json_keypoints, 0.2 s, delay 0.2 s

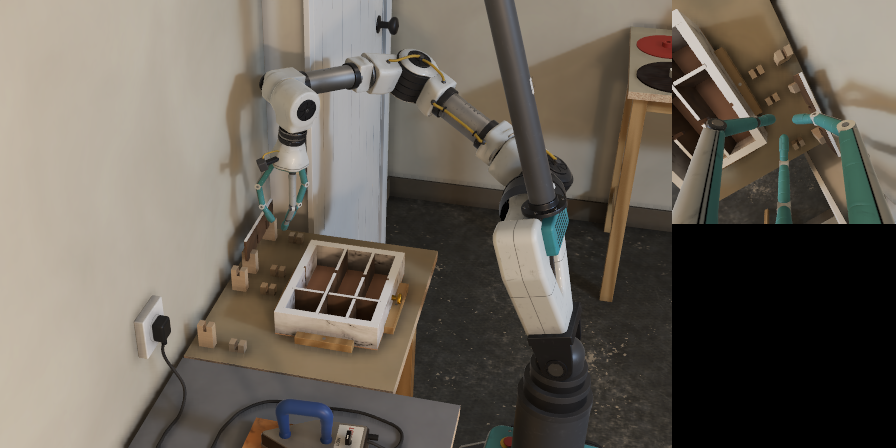R 638 3 946, 14 2 -99, 59 -80 7, 30, tips 0 -22 199, 18 11 199, -18 11 199. Camera -115 1712 2112, 29 -79 -53, -94 -34 0
{"arm": {"points": [621.0, 0.9, 1065.0, 623.0, 23.2, 944.5, 652.6, -17.0, 947.9], "thumb": [0.0, -21.7, 199.1], "index": [18.4, 10.9, 199.5], "middle": [-18.2, 10.7, 199.1]}}

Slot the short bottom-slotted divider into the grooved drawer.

{"arm": {"points": [665.7, -31.5, 1055.1, 670.8, -25.4, 932.8, 719.0, -32.0, 944.7], "thumb": [0.0, -21.6, 199.1], "index": [18.7, 10.9, 199.1], "middle": [-18.6, 11.0, 199.0]}}
